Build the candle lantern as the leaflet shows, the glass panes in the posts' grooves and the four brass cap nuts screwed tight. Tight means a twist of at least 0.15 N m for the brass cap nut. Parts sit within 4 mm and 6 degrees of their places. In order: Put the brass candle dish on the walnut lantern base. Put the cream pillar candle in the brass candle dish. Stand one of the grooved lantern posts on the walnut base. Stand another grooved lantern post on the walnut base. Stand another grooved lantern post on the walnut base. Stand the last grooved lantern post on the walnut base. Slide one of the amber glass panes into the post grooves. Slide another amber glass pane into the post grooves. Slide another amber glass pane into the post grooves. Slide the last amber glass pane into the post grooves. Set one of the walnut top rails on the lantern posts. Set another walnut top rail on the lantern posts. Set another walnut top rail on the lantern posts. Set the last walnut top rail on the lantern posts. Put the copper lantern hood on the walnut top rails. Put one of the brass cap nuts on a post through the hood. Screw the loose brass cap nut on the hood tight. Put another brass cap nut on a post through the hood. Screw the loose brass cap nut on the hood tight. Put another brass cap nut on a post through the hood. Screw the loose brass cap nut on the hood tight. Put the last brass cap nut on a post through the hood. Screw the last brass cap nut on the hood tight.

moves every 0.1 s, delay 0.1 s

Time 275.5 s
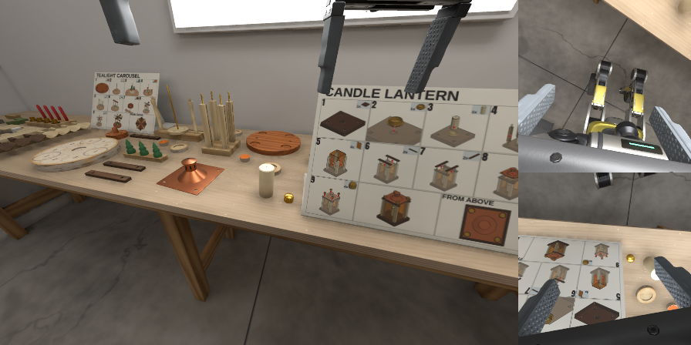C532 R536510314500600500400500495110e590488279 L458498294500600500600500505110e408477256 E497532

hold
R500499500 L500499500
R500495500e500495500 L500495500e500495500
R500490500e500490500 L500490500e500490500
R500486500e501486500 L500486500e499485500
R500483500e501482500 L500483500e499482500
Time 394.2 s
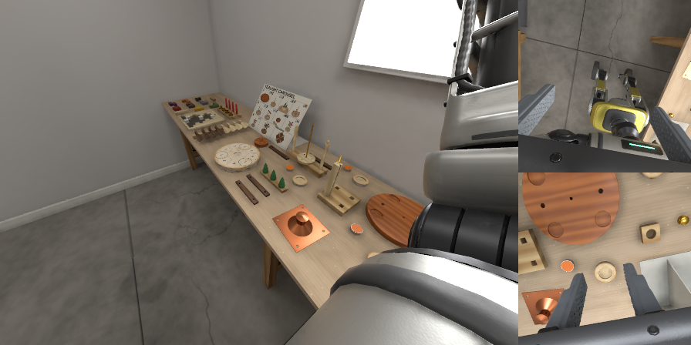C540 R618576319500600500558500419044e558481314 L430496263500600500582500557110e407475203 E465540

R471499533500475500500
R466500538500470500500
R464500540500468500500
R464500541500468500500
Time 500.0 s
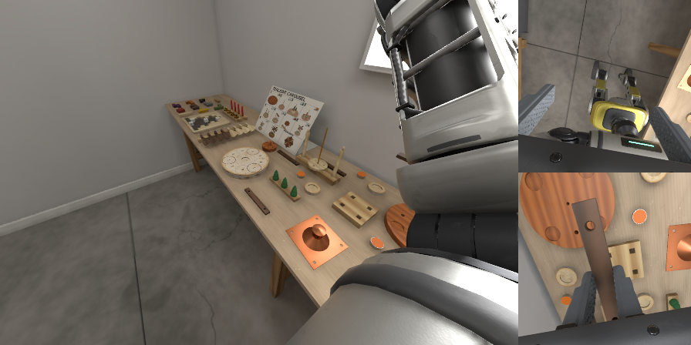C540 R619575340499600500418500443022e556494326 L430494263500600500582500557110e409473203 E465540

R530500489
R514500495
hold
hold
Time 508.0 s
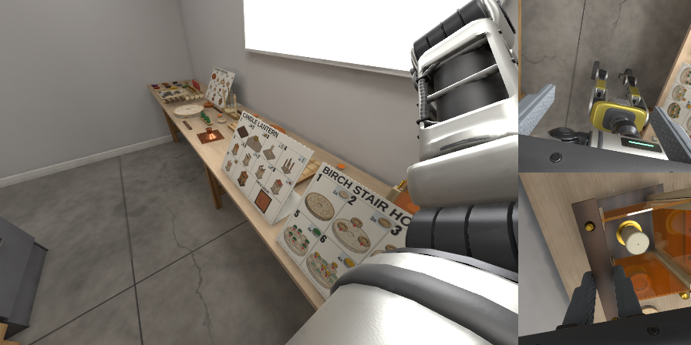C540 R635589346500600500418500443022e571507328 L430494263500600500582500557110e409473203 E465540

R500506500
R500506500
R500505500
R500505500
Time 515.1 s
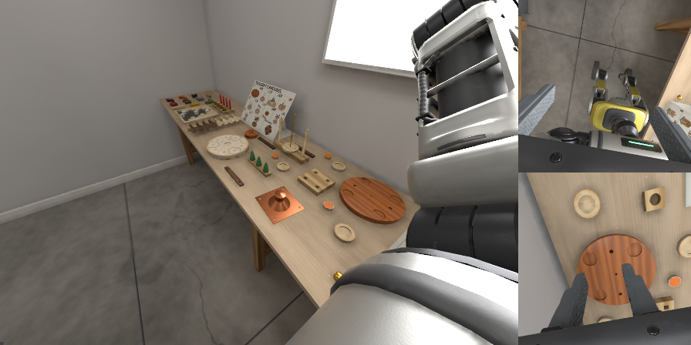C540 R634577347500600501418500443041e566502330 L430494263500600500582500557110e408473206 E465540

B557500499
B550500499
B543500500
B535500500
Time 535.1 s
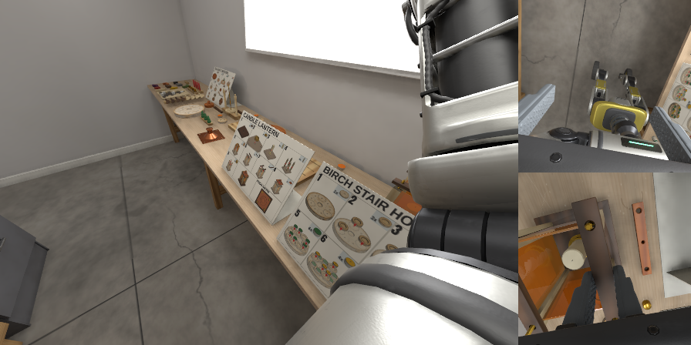C540 R611590330501600498418500443022e556490323 L430494263500600500582500557110e409473203 E465540

R500505500
R500505500
R500505500
R500504501
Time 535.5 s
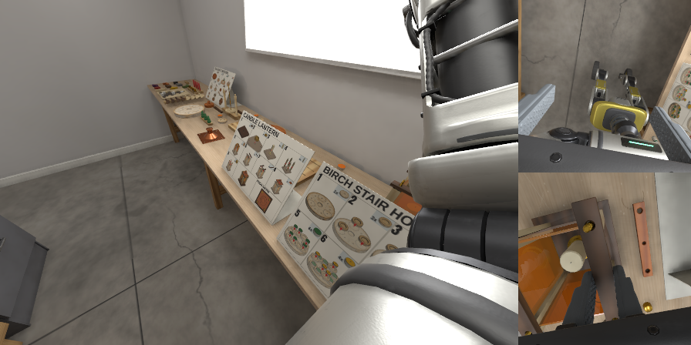C540 R611592330501600498418500443022e557491323 L430494263500600500582500557110e409473203 E465540

hold
R500501500
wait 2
R500501500499500500519
hold
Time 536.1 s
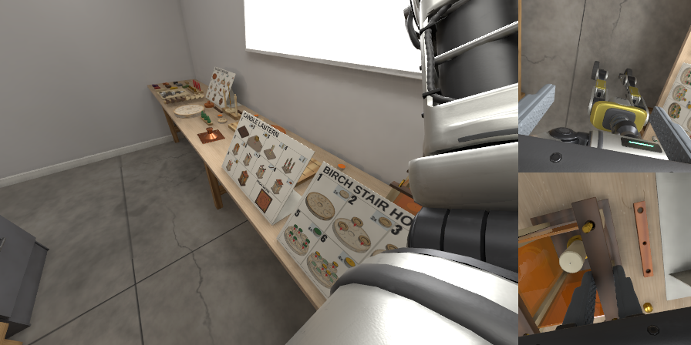C540 R611593330501600499418500443022e557491323 L430494263500600500582500557110e409473203 E465540

hold
hold
R500493500
R500480500e493489493
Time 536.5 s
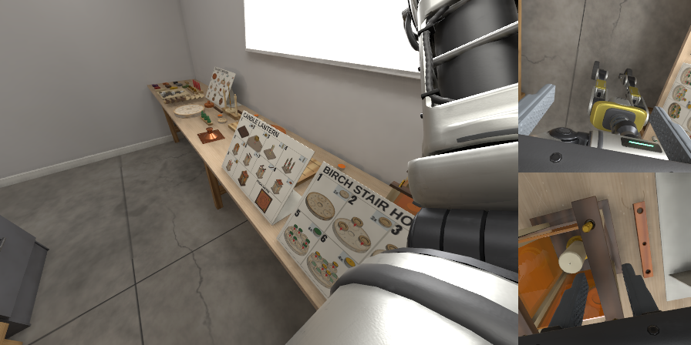C540 R611593330501600498418499443041e556491323 L430494263500600500582500557110e409473203 E465540

R498467503e485484490
R496457507501500499500e478484491
R489461517
R480475531501499499500
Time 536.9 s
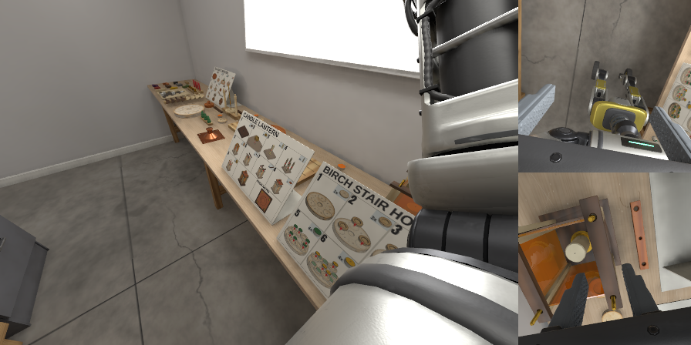C540 R610578333502600499418501443041e547485320 L431494263500600500582500557110e409473203 E465540

R475489541
R473496544501500500500
R473500542
R476500538501500499500e484510505
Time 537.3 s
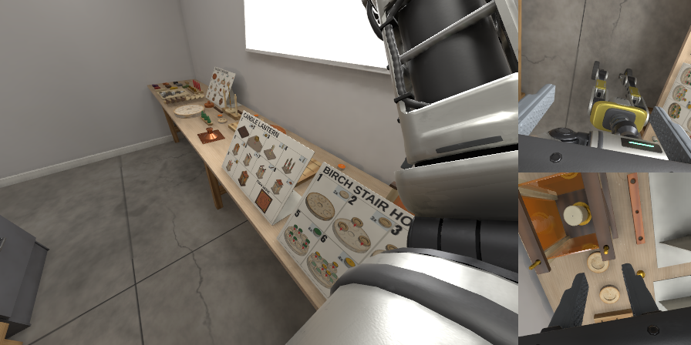C540 R599573350503600500418502443041e537489323 L430494263500600500582500557110e409474203 E465540

R483500527
R492500513501500500500
hold
hold
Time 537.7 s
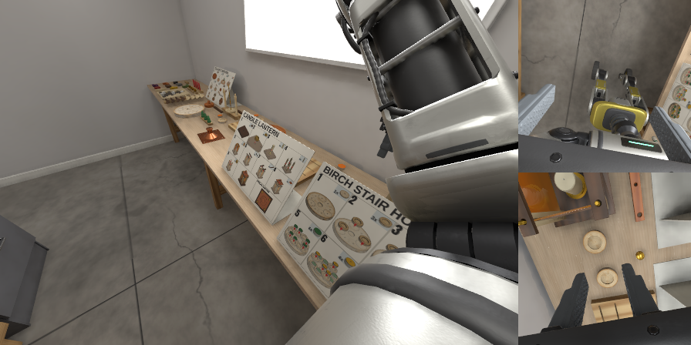C540 R593573359504600501418503443041e534491324 L430494263500600500582500557110e410473203 E465540

R500500499
B502500500
B506500500
B512500500
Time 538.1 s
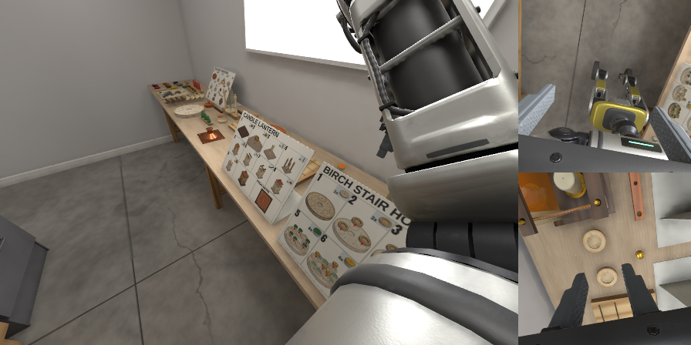C540 R593573359504600501418503443041e534490324 L430494263500600500582500557110e409473204 E465540

B518500500
B524500500
B530500501
B536500501
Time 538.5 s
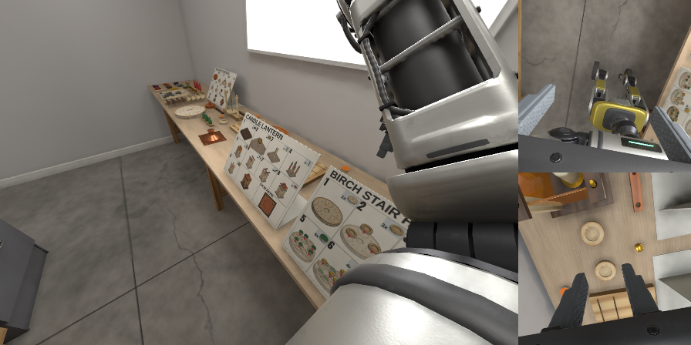C540 R593573359504600501418503443041e533490325 L430494263500600500582500557110e408473204 E465540

B542500500
B547500500
B551500501
B555500501
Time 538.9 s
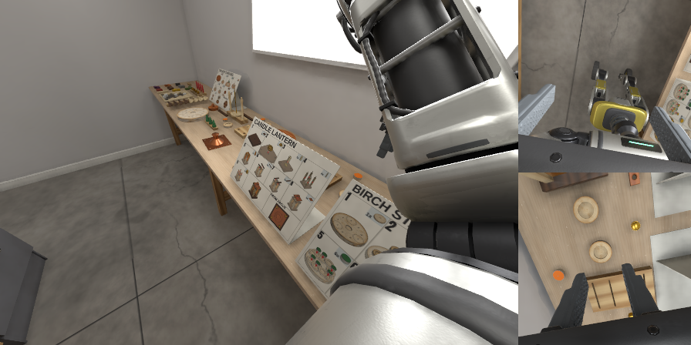C540 R593573359504600501418503443041e533490326 L430494263500600500582500557110e408473205 E465540

B559500501
B563500501
B566500501
B569500500
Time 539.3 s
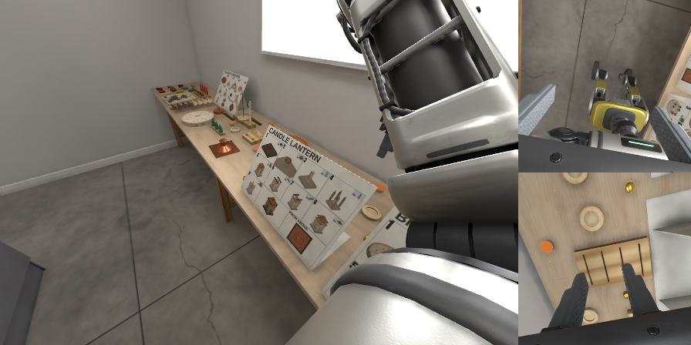C540 R593573359504600501418503443041e532490327 L430494263500600500582500557110e407473206 E465540

B571500500
B572500501
B573500501
B574500501
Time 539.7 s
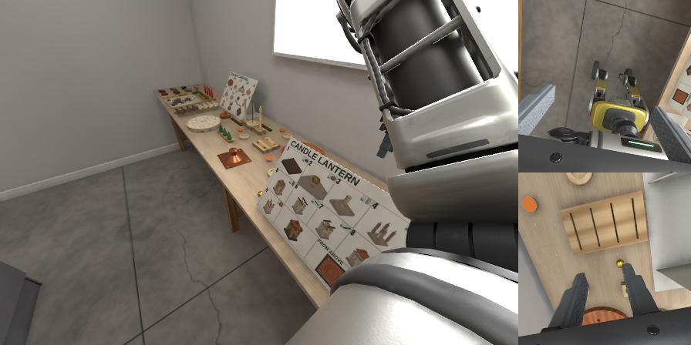C540 R593573359504600501418503443041e532490327 L430494263500600500582500557110e407473206 E465540

B573500501
B572500501
B572500501
B570500501
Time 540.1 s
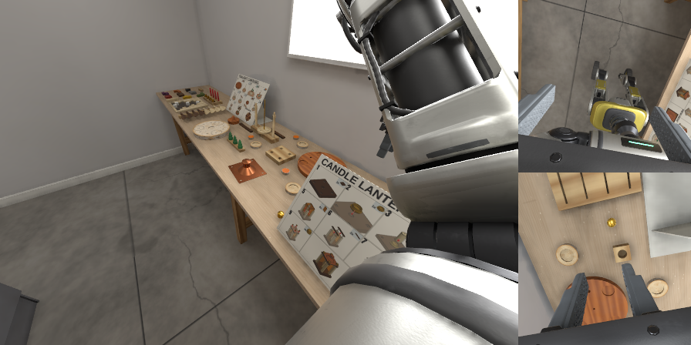C540 R593573359504600501418503443041e532490327 L430494263500600500582500557110e407473206 E465540

B568500501
B565500501
B562500501
B558500500
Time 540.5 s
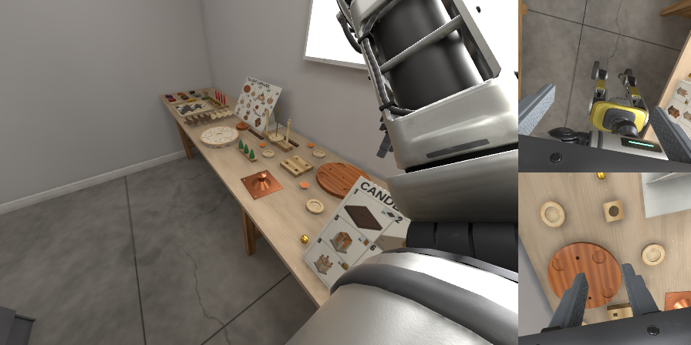C540 R593573359504600501418503443041e533490326 L430494263500600500582500557110e408473205 E465540

B553500500
B549500501
B544500501
B539500500
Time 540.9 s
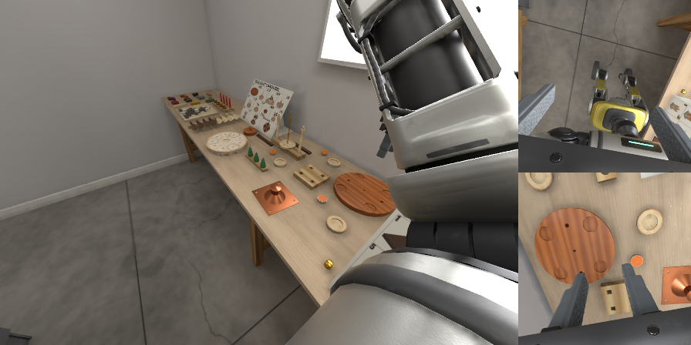C540 R593573359504600501418503443041e533490325 L430494263500600500582500557110e408473205 E465540

B534500500
B528500500
B522500500
B516500500
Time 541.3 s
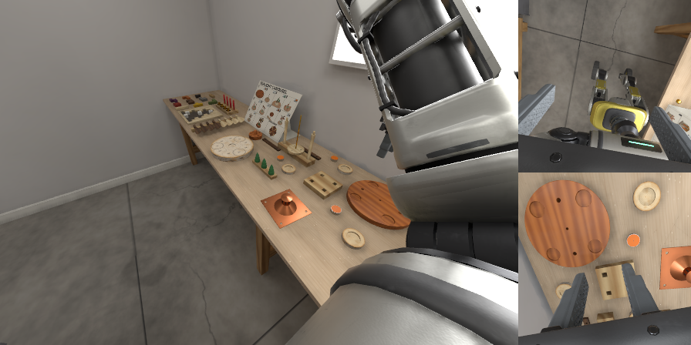C540 R593573359504600501418503443041e534490324 L430494263500600500582500557110e409473204 E465540

B509500501
hold
hold
hold
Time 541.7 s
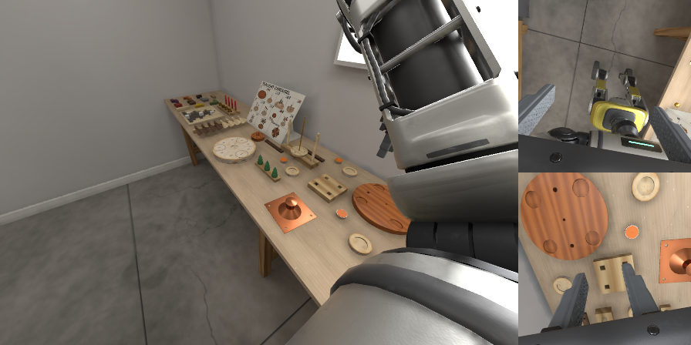C540 R593573359504600501418503443041e535490323 L430494263500600500582500557110e410473203 E465540

hold
hold
hold
hold
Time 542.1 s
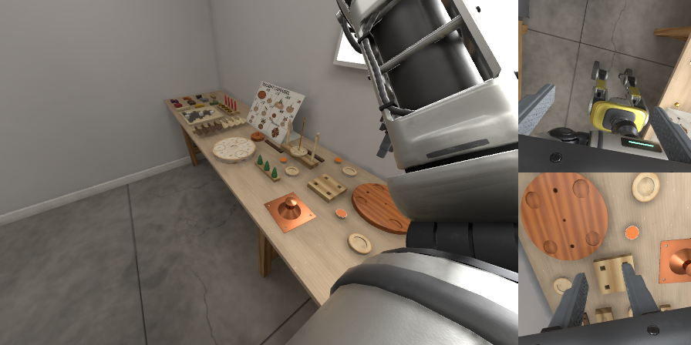C540 R593573359504600501418503443041e534490324 L430494263500600500582500557110e410473203 E465540

hold
B506500500
B515500499
B525500499
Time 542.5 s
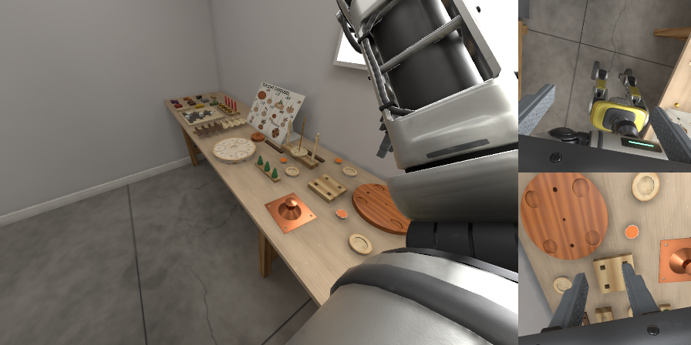C539 R593573359503600501418503443041e534490324 L430494262500600500582500557110e409474204 E465540

B534500499
B543500499
B551500498
B557500498
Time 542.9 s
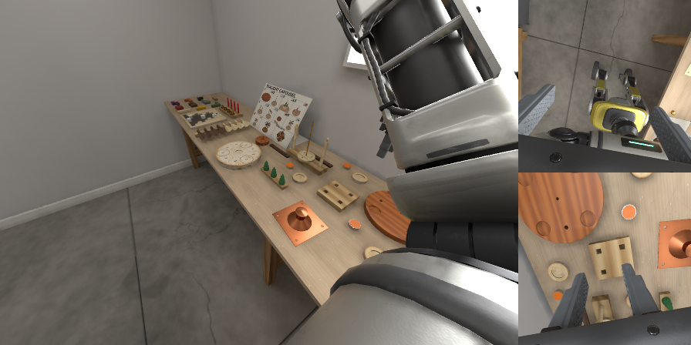C539 R593573359503600501418503443041e534490324 L430494263500600500582500557110e409473203 E465540

B562500498
B566500497
B568500497
B569500497
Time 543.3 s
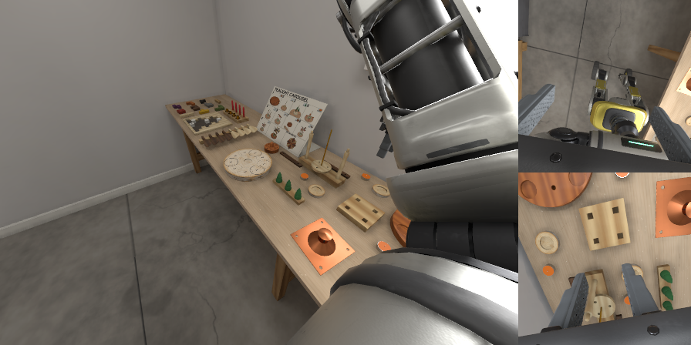C540 R593573359504600501418503443041e534490324 L430494263500600500582500557110e410473203 E465540

B568499498
B566499498
B562500498
B557500498
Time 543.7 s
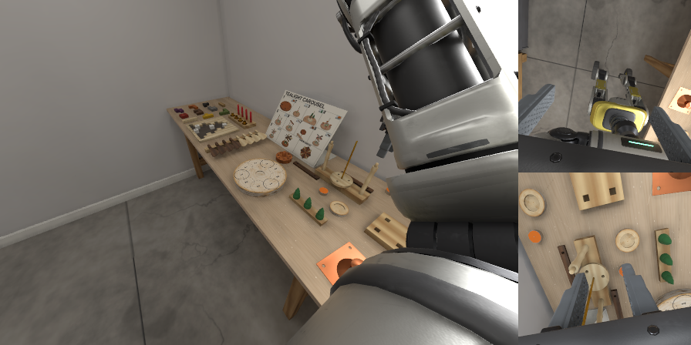C540 R593573359504600501418503443041e534490323 L430494263500600500582500557110e410473203 E465540

B551500498
B544500498
B536500498
B527500499
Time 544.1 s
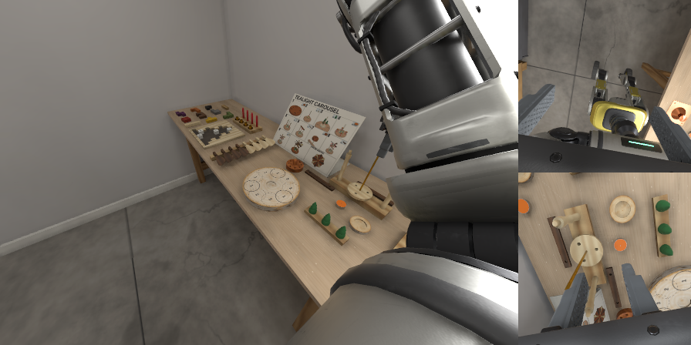C540 R593573359504600501418503443041e535490323 L430494263500600499582500557110e410473203 E465540

B517500500
B507500500
hold
hold
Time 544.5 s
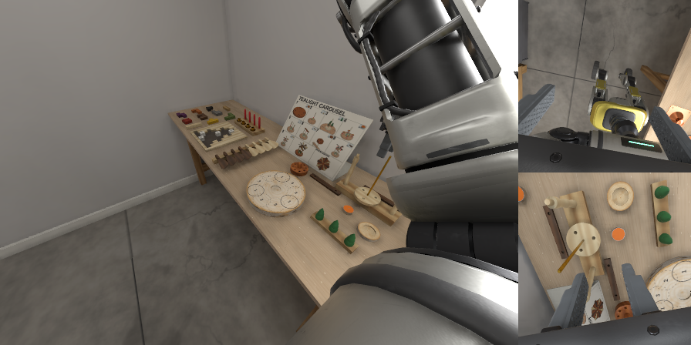C540 R593573359504600501418503443041e534490324 L430494263500600500582500557110e410473203 E465540

hold
hold
R492499512500500500493
R483500524
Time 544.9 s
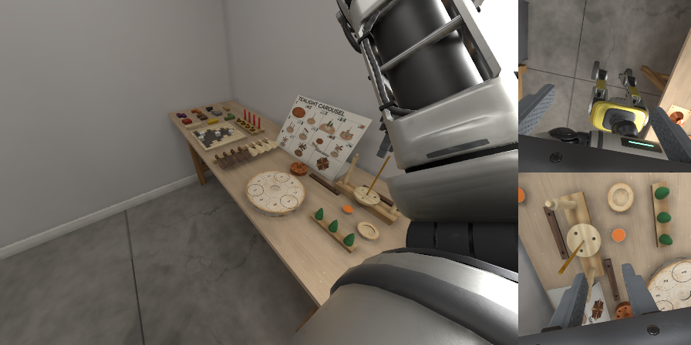C540 R592573361503600501418503443036e534491324 L430494263500600500582500557110e409473203 E465540

R476505535
R472511540501500499500
R472520541
R474528537e497526513
